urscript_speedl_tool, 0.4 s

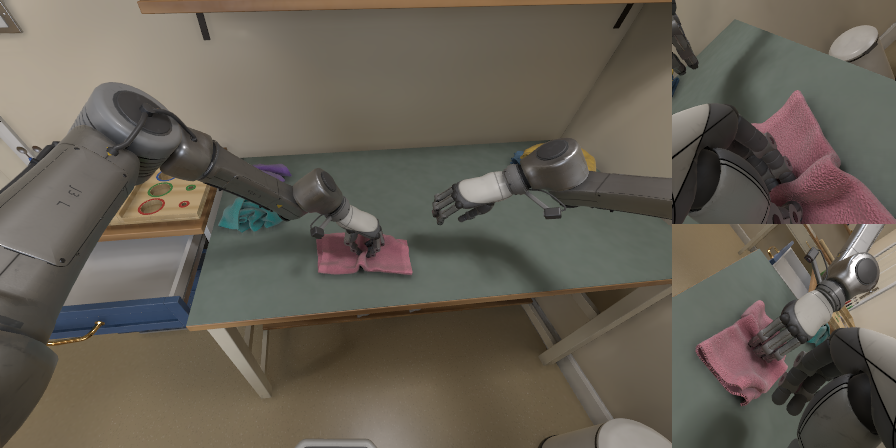R 285 490 490, -15 94 29, -99 -14 -7, 42, tips 14 21 134, 25 80 135, 7 80 135, -11 80 131. L 69 592 467, 2 100 5, -100 2 4, 9, tips 17 -42 131, 24 -67 134, 7 -68 134, -11 -66 131. Base. Head 0 46. Camera 1391, 0 72 69, 100 0 0

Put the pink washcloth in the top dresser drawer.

speedl(in_tool([0.000, 0.000, 0.000, 0.00, 0.00, 0.00]), a=5) # right
rq_move(152) # right
set_thumb([0.000, 0.000, 0.000]) # right
set_index([0.000, 0.000, 0.000]) # right
set_middle([0.000, 0.000, 0.000]) # right
set_ring([0.000, 0.000, 0.000]) # right
speedl(in_tool([0.000, 0.000, 0.005, 0.00, 0.00, 0.00]), a=5) # left
rq_move(202) # left
set_thumb([0.000, 0.026, 0.008]) # left
set_index([0.003, -0.012, 0.003]) # left
set_middle([0.000, -0.011, 0.005]) # left
set_ring([0.000, -0.010, 0.001]) # left
set_base([0.000, 0.000, 0.000])
set_head([0.00, 0.00])
